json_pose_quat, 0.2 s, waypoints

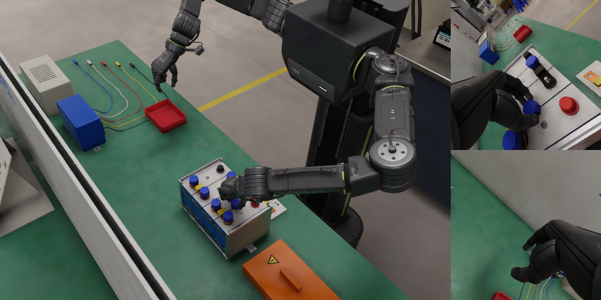R 465 -286 268, 0 0 -100, 100 1 0, 21, tips 13 16 105, 13 62 105, 5 36 62, -9 34 56, -18 33 50. L 509 132 146, 0 0 -100, -1 100 1, 23, tips 12 -21 105, 20 -56 105, 5 -57 106, -9 -36 47, -18 -35 43. Base. Camera 959 684 1055, -42 -57 -71, -80 60 0
{"right": {"position": [0.465, -0.286, 0.268], "rotation": [0.000, -0.704, -0.710, 0.001], "gripper": 0.021, "thumb": [0.013, 0.016, 0.105], "index": [0.013, 0.062, 0.105], "middle": [0.005, 0.036, 0.062], "ring": [-0.009, 0.034, 0.056], "little": [-0.018, 0.033, 0.050]}, "left": {"position": [0.509, 0.132, 0.146], "rotation": [0.001, 0.005, -1.000, -0.002], "gripper": 0.023, "thumb": [0.012, -0.021, 0.105], "index": [0.020, -0.056, 0.105], "middle": [0.005, -0.057, 0.106], "ring": [-0.009, -0.036, 0.047], "little": [-0.018, -0.035, 0.043]}, "base": [0.000, 0.000, 0.000]}

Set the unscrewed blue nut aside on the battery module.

{"right": {"rotation": [0.000, -0.707, -0.707, 0.001], "thumb": [0.012, 0.016, 0.105], "index": [0.013, 0.062, 0.106]}, "left": {"position": [0.509, 0.130, 0.164], "rotation": [0.001, 0.006, -1.000, -0.001], "gripper": 0.027, "thumb": [0.012, -0.019, 0.105], "index": [0.020, -0.059, 0.105], "middle": [0.005, -0.059, 0.106], "ring": [-0.009, -0.037, 0.046], "little": [-0.017, -0.034, 0.044]}}
